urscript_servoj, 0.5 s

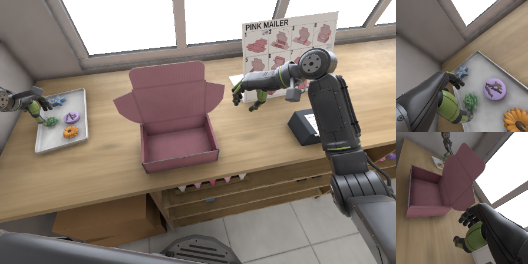R joints 47 18 -24 87 65 -87 -34, 542 -75 946, 5 13 -99, 35 93 14, 34, tips 15 23 124, 21 72 125, 4 71 125, -12 71 122, -28 74 109. L joints 40 77 -52 67 70 -39 23, 485 649 845, 3 2 -100, -89 -46 -4, 63, tips 15 -8 125, 24 -86 126, 6 -86 125, -10 -40 66, -21 -39 59. Torso joints 410. Base. Head 8 53. Camera 96 13 1371, 59 8 -80, 14 -99 0
servoj([0.8259, 0.3097, -0.4206, 1.5246, 1.1258, -1.5250, -0.5976]) # right
rq_move(165) # right
set_thumb([0.015, 0.023, 0.124]) # right
set_index([0.021, 0.072, 0.125]) # right
set_middle([0.004, 0.071, 0.125]) # right
set_ring([-0.012, 0.071, 0.122]) # right
set_little([-0.028, 0.074, 0.109]) # right
servoj([0.7060, 1.3451, -0.9124, 1.1705, 1.2220, -0.6767, 0.3963]) # left
rq_move(87) # left
set_thumb([0.015, -0.008, 0.125]) # left
set_index([0.024, -0.086, 0.126]) # left
set_middle([0.006, -0.086, 0.125]) # left
set_ring([-0.010, -0.040, 0.066]) # left
set_little([-0.021, -0.039, 0.059]) # left
set_torso([0.410])
set_base([0.000, 0.000, 0.0000])
set_head([0.1412, 0.9241])

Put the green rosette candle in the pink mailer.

servoj([0.8274, 0.3080, -0.4223, 1.5214, 1.1245, -1.5245, -0.5978]) # right
set_index([0.021, 0.071, 0.125]) # right
servoj([0.6693, 1.2945, -0.9228, 1.1080, 1.2027, -0.6132, 0.4119]) # left
set_thumb([0.015, -0.007, 0.125]) # left
set_ring([-0.010, -0.040, 0.067]) # left
set_head([0.1429, 0.9219])
